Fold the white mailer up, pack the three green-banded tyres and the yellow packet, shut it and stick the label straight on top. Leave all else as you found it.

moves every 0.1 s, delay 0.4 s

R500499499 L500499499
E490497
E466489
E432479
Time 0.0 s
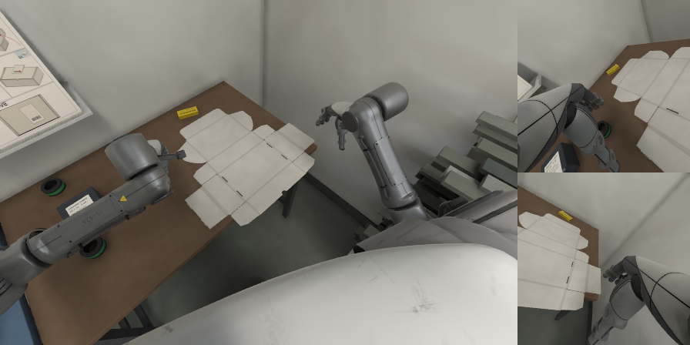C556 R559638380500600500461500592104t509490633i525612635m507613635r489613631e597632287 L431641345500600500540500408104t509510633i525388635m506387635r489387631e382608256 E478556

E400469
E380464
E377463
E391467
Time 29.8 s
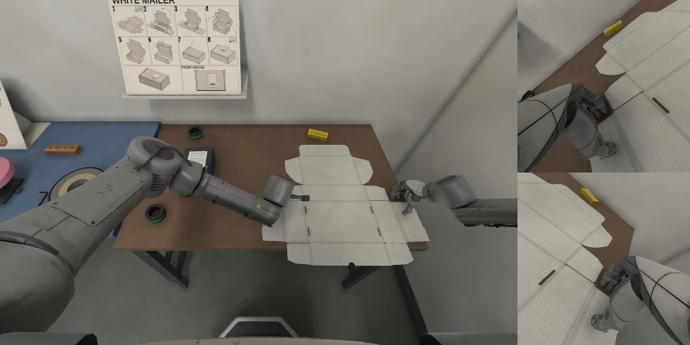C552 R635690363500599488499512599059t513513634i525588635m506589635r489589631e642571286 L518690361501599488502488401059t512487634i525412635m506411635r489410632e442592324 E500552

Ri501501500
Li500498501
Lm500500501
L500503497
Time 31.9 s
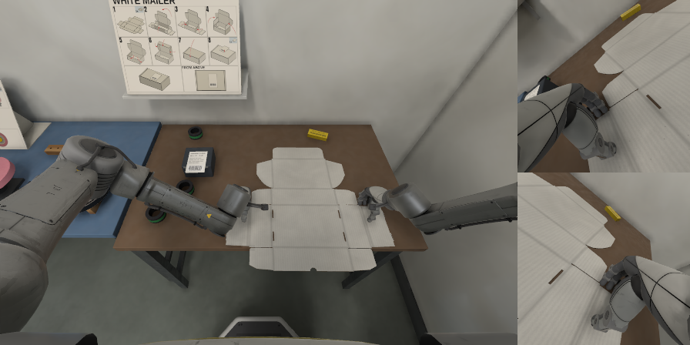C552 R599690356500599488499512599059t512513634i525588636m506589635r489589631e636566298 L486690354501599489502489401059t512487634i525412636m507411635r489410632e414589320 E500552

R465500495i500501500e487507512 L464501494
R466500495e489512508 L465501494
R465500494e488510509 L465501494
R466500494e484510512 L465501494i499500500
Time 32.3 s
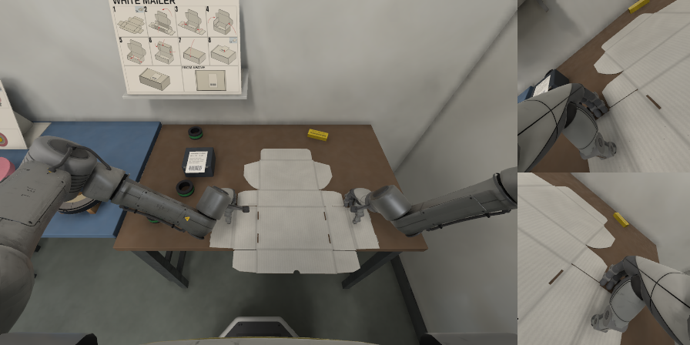C552 R585690354500599488499512599059t512513634i525588636m506589635r489589631e630566305 L472690352501599489502489401059t512487634i525412635m507411635r489410632e402586317 E500552

R466500495e482508514 L466501494
R470500492e484507512 L470501491
R476500489e489505508 L476501487
R486500485 L486501485
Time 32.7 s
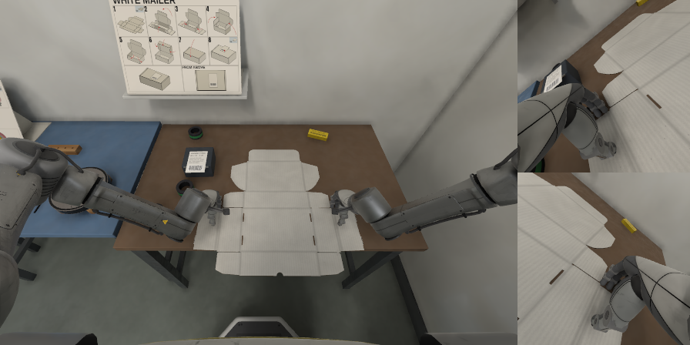C552 R571690351500599488499512599059t512513634i525589635m506589635r489589631e626570308 L458690349501599489502489401059t512487634i525412635m507411635r489410632e392582312 E500552

R495500485i500499500 L495501485
R500500490 L499501489
Lm500501500
Li501501500
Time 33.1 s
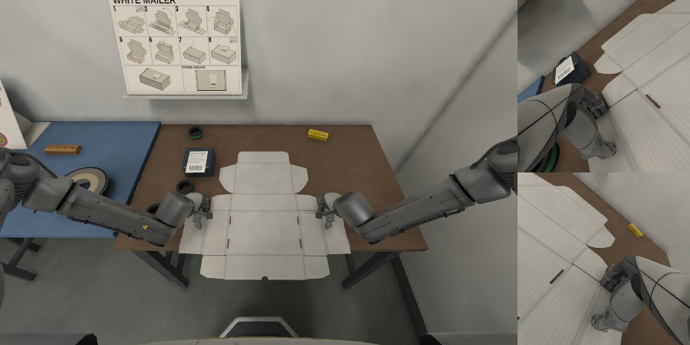C552 R560690348500599488499512599060t512513634i525589635m506589635r489589631e620572312 L448690345501599489502489401059t512487634i524411635m507411635r489410632e384580306 E500552

hold
R501498500i500499500 L500500499
R502492501 L500493501498500500500
R501485502500499500500 L500483505
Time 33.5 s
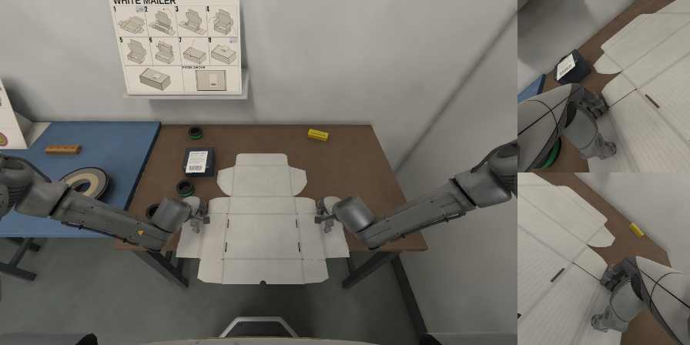C552 R559690345500599488499512599059t512513634i525589635m506589635r489589631e620574312 L447690343501599489502489401060t512487634i524411635m507411635r489410632e381580304 E500552

R493478494500497500500e501482505 L501467514497500500500
R483476483499494500500i500501500 L502457523495499500500
R472483471499491500500 L507461537494496500500e516459525
R464494462499490500500e491513504 L514473548495494500500e529470530
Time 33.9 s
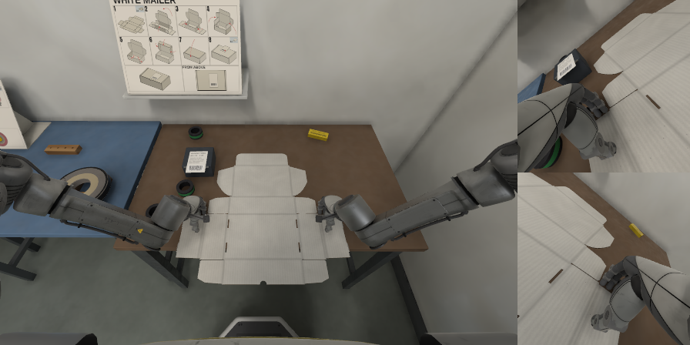C552 R560688345500599488499512599059t512513634i525588635m506589635r489589631e621573311 L447688343501599487502487401059t512487634i525411635m507411635r489410632e381579304 E500552

R461500457498489500500e489524502 L519481556495493500500e538479530
R461500456498489499500 L520484557496493500500e541484529
R460499456498489500500 L520485557496493500500e543487526
R459500455498489500500 L519486556497493500500e548491525
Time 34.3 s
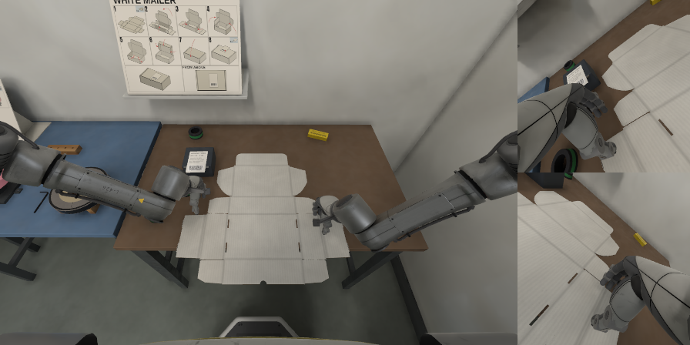C552 R554680339501599488491513599059t512513634i525589635m506589635r489589631e621567314 L448675352502598482505482402059t512487634i525412635m507411635r489410632e383565310 E500552

R459499455499489500500 L519485556497492500500e550495522
R461500456499489500500 L519487555497492500500
R464507459498490500500 L519498549497494500500
R468514465498491499500e467527503 L518509541497495500500
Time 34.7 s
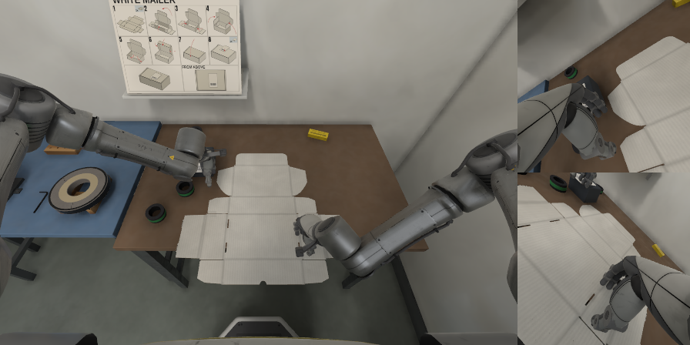C552 R535680318504599486473515595059t512513634i525589635m506589635r489589631e614577315 L456667379505596474515473405059t512487634i525412635m507411635r489410632e398558322 E500552

R480521478e476523499 L512518522498497500500
R493523492500498500500e490515496 L506519505
R499520498e499510495 L501512497
R500514499e500506497 L499505497
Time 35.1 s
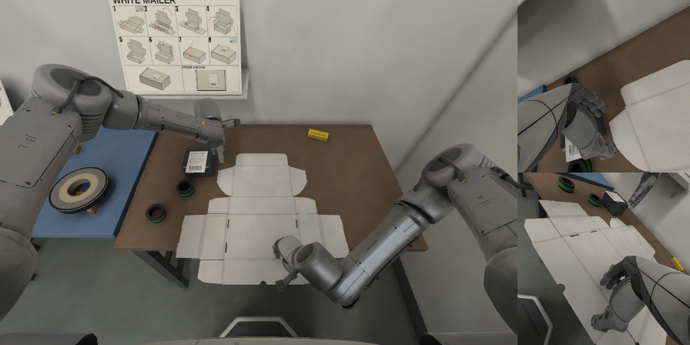C552 R522681302506599485461516590059t512513634i525589635m506589635r489589631e601588318 L463664399509595469524468408059t512487634i525412635m507411635r489410632e419558330 E500552

L499506496
R501503499 L499510495500500500500
L499514493498500500500
L499516490497500499500
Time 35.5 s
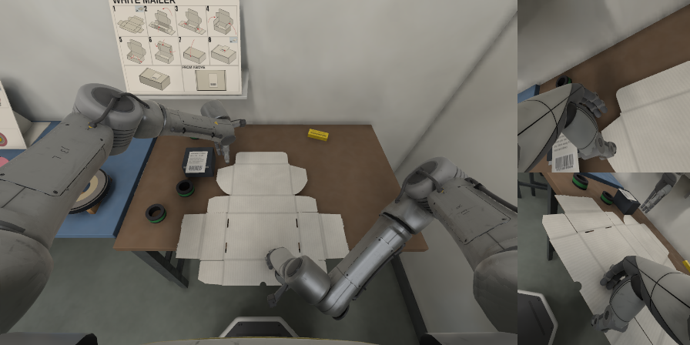C552 R517691296508599485456517588059t512513634i525589635m506589635r489589631e595597316 L467671405510594467526466410059t512487634i525412635m507411635r489410632e430567331 E500552

R500500499 L500514485496499499500
Rm500501501 L500510482496500499500
L499506483496500499500e499502499
R500499499 L499503486
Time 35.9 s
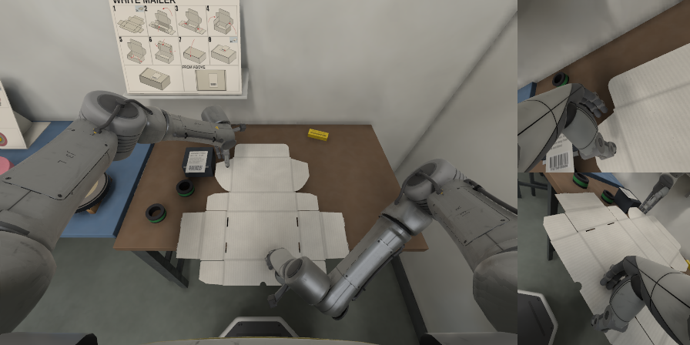C552 R517692296508599485456517588059t512513634i525589635m506588635r489589631e595597316 L467676403510593465526464410059t512487634i525412635m507411635r489410632e431570330 E500552

R500491499 L500500491
R499481502 L500499496499500500500
R495473513502499501500e501478512
R490472527504498502500e498473516
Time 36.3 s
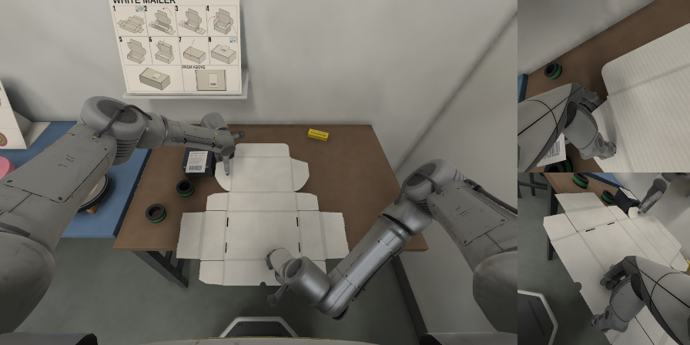C552 R517692296508599485456517588059t512513634i525589635m506588635r489589631e595597316 L467680397512591460526459413059t512487634i525412635m507411635r489410632e429573330 E500552

R484483541506497503500e495477514
R480497551507497504500e492484511 L499499498
R478503556508496505500e490490509
R479505555508496504500e490496506 Li499500500
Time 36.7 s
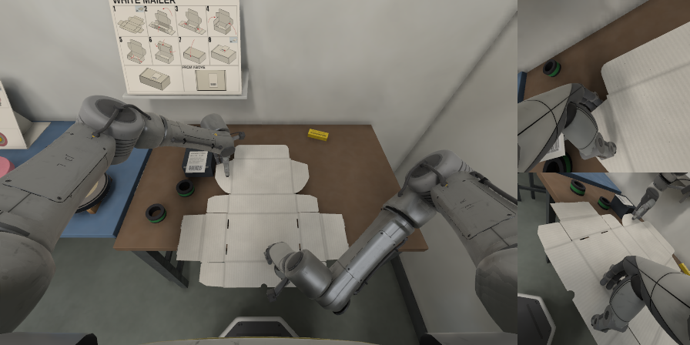C552 R515684300507599487455515588059t512513634i525589635m506589636r489589631e595593318 L467681396512590459526457413059t512487634i525411635m507411635r489410632e429572330 E500552

R484514542507497503500e490506501
R489522527505498503500e491514496
R495522512e494517494
R499517503e497514494
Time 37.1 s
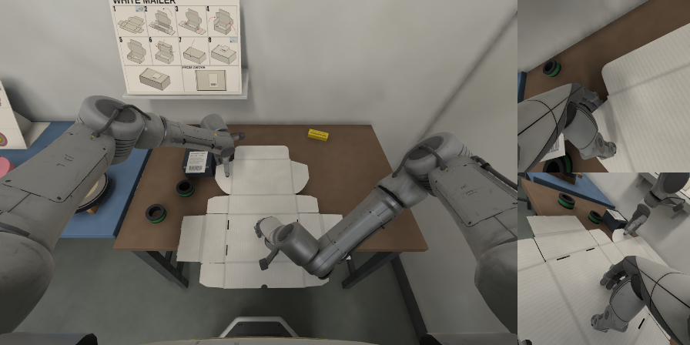C552 R508682319502600495451505587059t512513634i525589635m506589636r489589631e592586323 L467681395512591459526457413059t512487634i525411635m507411635r489410632e429572330 E500552

R500509499m500501500e499508496
R501507498e499506497 Li501501500
hold
hold
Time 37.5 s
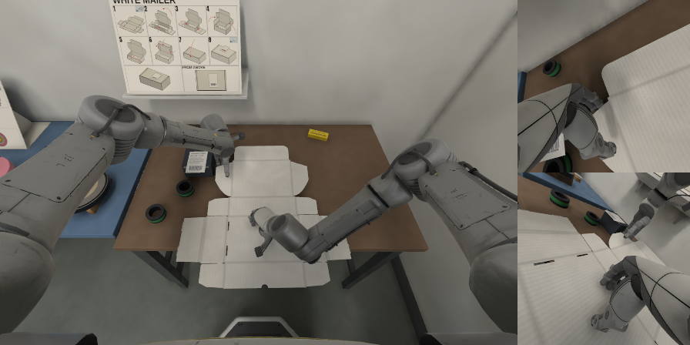C552 R502690333499600502448498585059t512513634i525589635m506588635r489589631e588590322 L467681395512591459526457413059t512487634i524411635m507411635r489410632e429572329 E500552

Rt500501501 L500492495
L499483490501499500500
L499470484503499500500i500502500
L499461477504499501500i500503500
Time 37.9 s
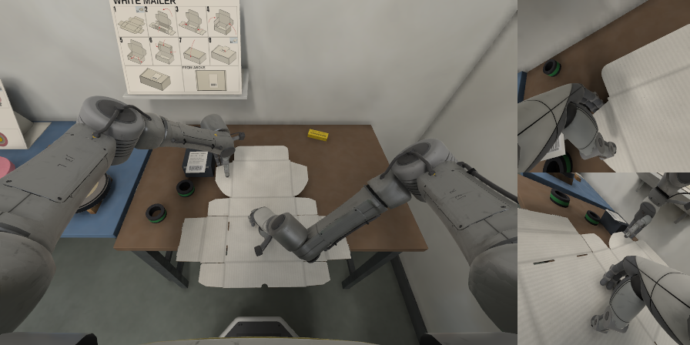C552 R502690333499600501448499585060t512512633i525589635m506589635r489589631e587590323 L467681396512590459526457413059t512487634i525411635m507411635r489410632e429573330 E500552

Rt500502501 L500457472506500502500i499504500r500501499
L501458469508502502500i499505500r500502499e473462496
L500461466509505502500i499505500
L499464463509508503500i500505500
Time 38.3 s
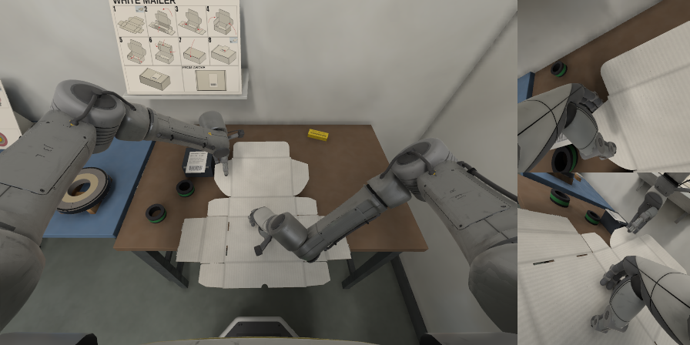C552 R502690333499600501448499585060t512512634i525589635m506589635r489589631e587590323 L467672391512592463527461412060t512487634i525409635m507411635r489410632e422565330 E500552

Rt500501500i500499500 L498469459510511503500
Rt500505499i500497500m500498500 L497474455513512503500
Rt500508499i500495500m500497500 L497480452515513502500e470498485
Rt500508500m500498500 L497484449517513501500i500502500e471508484
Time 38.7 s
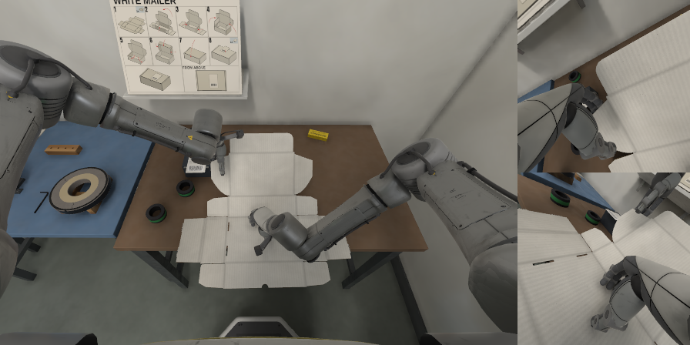C552 R502690333500600500448499585060t512512635i525589635m506589635r489589631e587590323 L467655379507597475524474406059t512487634i525412635m507411635r489410631e409549328 E500552

Rt500506500i500498500 L497490448518513501500r500500501e474519484
Rt500505500 L497495450517512500500i500502500e478526485
Rt500504500i500501500m500501500 L498499461513510499500i499501500e484522488
Rt500503500 L498501475508507499500
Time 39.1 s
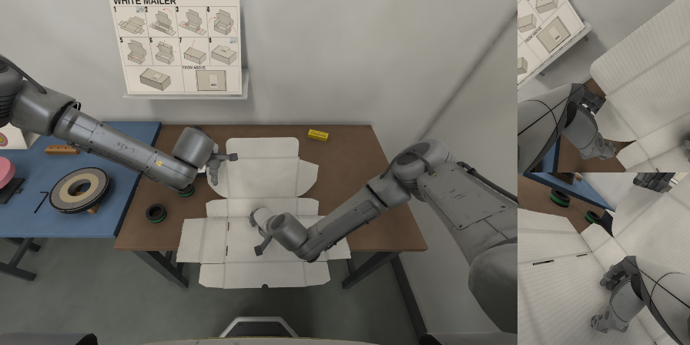C552 R502691333499600501448499585059t512512634i525587635m506588635r489589631e587590323 L466645361501600496507496400059t512487634i525412635m507411635r489411631e396544322 E500552

Rt500502500i500502500 L500502496501501500500
L501503515494496501500
Re501508496 L503504537486491501500e517477513
Rt500502500e501508496 L503506552480488501500e527470518
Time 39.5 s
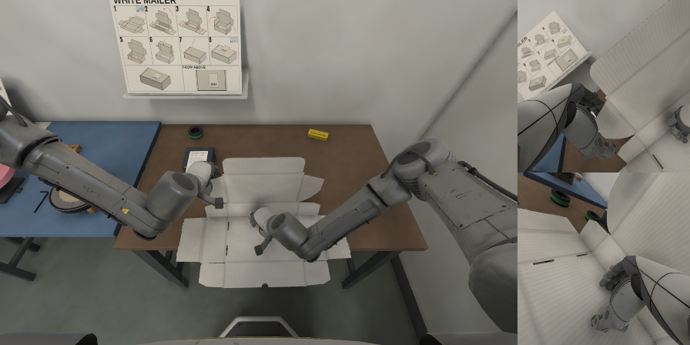C552 R502690334499600501448499585057t512513634i525586635m506587635r489589631e588590323 L465641344502598519492519402059t512487634i525412635m507411635r489411632e387552316 E500552

L504511560477485500500e534474521
L504518560477484499500i501501500e540486522
L504525555481485498500e543502521
R501505498t500501500 L504529548486486497500e540516518
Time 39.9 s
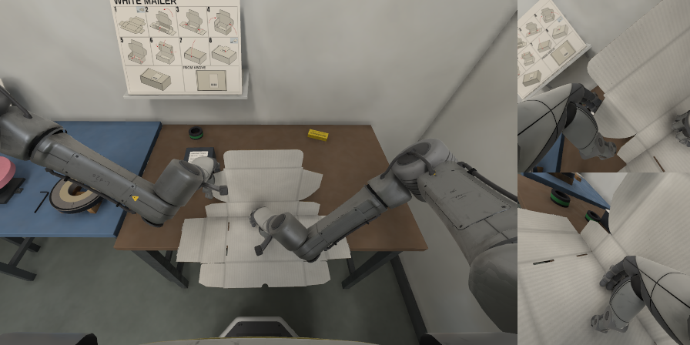C552 R502690334499600501448499585058t512513634i525586635m506587635r489589631e588590324 L466644353501600507500507400059t512487634i524412635m507411635r489411632e389550317 E500552

R501498497 L502525534492490498500i500499500e530520512
R504489495 L501517520496494499500e520516507
R518480494502506503500t500500501i500502500m500501500 L499508508
R534477493502512506500e539493488
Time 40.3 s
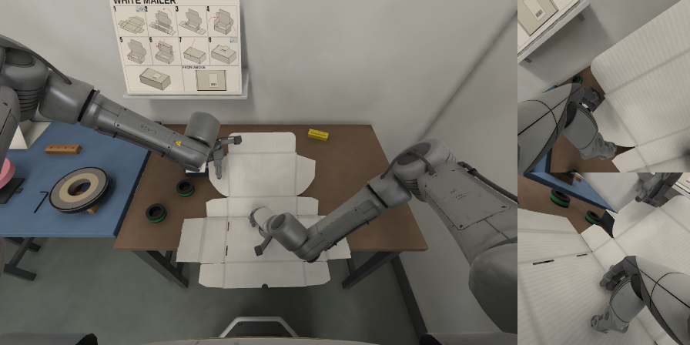C552 R502690333499600501448499585058t512512633i525586635m506587635r489589631e588590323 L466651373504597478519477404059t512487634i525412635m507411635r489411632e404544326 E500552

R550484496501519508500e550497477
R559494499500524510500e555503467 L501499498
R564499501501527510500e554505461 Lr500500499
R564500501501527510500e550502459
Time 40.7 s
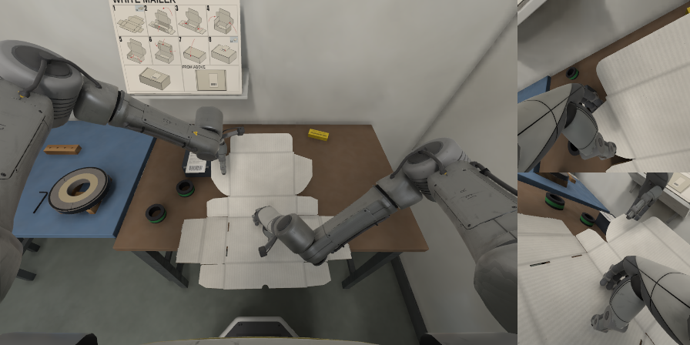C552 R505686331498600502451497587059t512513634i525588635m506588635r489589631e592588321 L467659383510595469527467410059t512487634i525412635m507411635r489411632e413549328 E500552

R563499502501527510500e545498459
R563499501501527511500e541496459
R562500500501527510500e536494461
R559503500501525509500e529494465
